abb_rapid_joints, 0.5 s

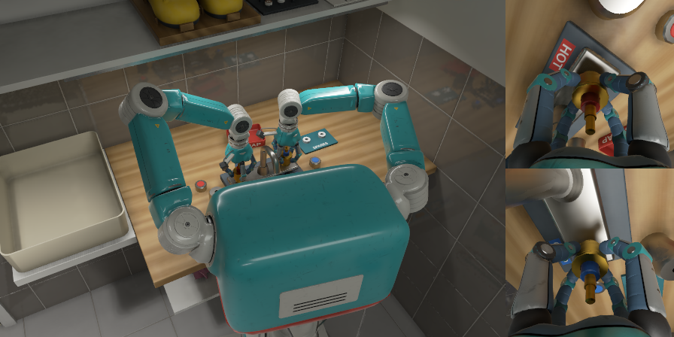R joints 94 42 -78 102 -84 85 -51, 437 -93 889, 0 0 -100, 64 -77 0, 36, tips 0 -24 123, 24 0 123, 0 25 123, -25 0 123. L joints 120 39 -108 108 -65 59 172, 400 72 890, 0 0 -100, -4 100 0, 35, tips 0 25 122, 24 0 123, 0 -24 123, -25 0 123. Torso joints 352. Base. Camera -542 255 1857, 69 -17 -70, -24 -97 0
T_ROB_R: MoveAbsJ [93.8,42.1,-77.8,102.3,-84.1,85.1,-50.5], vmax, fine, tool0;
T_ROB_R: g_MoveTo 35.6;
T_ROB_R: Set_thumb [0.0,-24.0,123.3];
T_ROB_R: Set_index [24.3,0.0,123.0];
T_ROB_R: Set_middle [0.0,25.0,122.9];
T_ROB_R: Set_ring [-24.8,0.0,122.8];
T_ROB_L: MoveAbsJ [120.2,38.8,-108.3,108.1,-65.2,58.6,172.1], vmax, fine, tool0;
T_ROB_L: g_MoveTo 35.4;
T_ROB_L: Set_thumb [0.0,24.9,122.4];
T_ROB_L: Set_index [23.9,0.0,122.6];
T_ROB_L: Set_middle [0.0,-24.0,122.8];
T_ROB_L: Set_ring [-24.9,0.0,122.7];
Set_torso [352.2];
Set_base [0.0,0.0,0.0];

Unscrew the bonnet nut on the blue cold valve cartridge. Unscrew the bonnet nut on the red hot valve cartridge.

T_ROB_R: MoveAbsJ [94.1,41.9,-77.9,102.0,-83.9,85.4,-46.1], vmax, fine, tool0;
T_ROB_R: g_MoveTo 41.4;
T_ROB_R: Set_thumb [0.0,-27.7,123.2];
T_ROB_R: Set_index [27.6,0.0,122.9];
T_ROB_R: Set_middle [0.0,28.3,122.8];
T_ROB_R: Set_ring [-28.1,0.0,122.8];
T_ROB_L: MoveAbsJ [119.9,38.8,-107.5,108.2,-65.4,59.1,168.5], vmax, fine, tool0;
T_ROB_L: g_MoveTo 41.3;
T_ROB_L: Set_thumb [0.0,28.5,122.3];
T_ROB_L: Set_index [27.2,0.0,122.6];
T_ROB_L: Set_middle [0.0,-27.3,122.8];
T_ROB_L: Set_ring [-28.6,0.0,122.8];
